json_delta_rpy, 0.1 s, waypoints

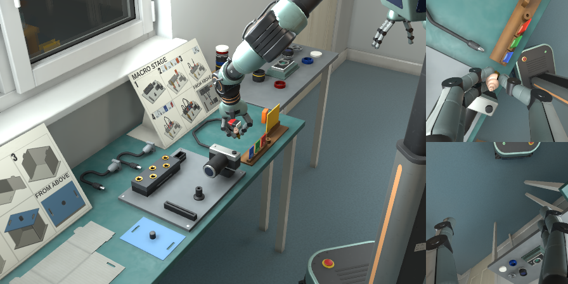R 479 -195 1029, 0 0 -100, 0 100 0, 126, tips 0 -75 146, 12 74 147, -12 74 147. L 249 481 864, 17 -23 -96, -34 -92 16, 6, tips 0 10 143, 12 -12 145, -12 -13 146. Base. Camera -1098 890 1744, 81 -19 -55, -23 -97 0

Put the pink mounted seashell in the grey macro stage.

{"right": {"position": {"x": -0.1, "y": -0.6, "z": -0.2}, "rotation": {"roll": 0.0, "pitch": -0.1, "yaw": 0.0}}, "left": {"position": {"x": -66.2, "y": 67.2, "z": 20.0}, "rotation": {"roll": 0.9, "pitch": 0.9, "yaw": 0.0}, "grip": 0.00, "thumb": {"thumb_x": 0.0, "thumb_y": -17.0, "thumb_z": -8.0}, "index": {"index_x": 0.0, "index_y": 13.9, "index_z": -5.9}, "middle": {"middle_x": 0.0, "middle_y": 15.0, "middle_z": -6.0}}, "base": {"forward": 0.2, "left": 0.1, "turn_left": -0.1}}
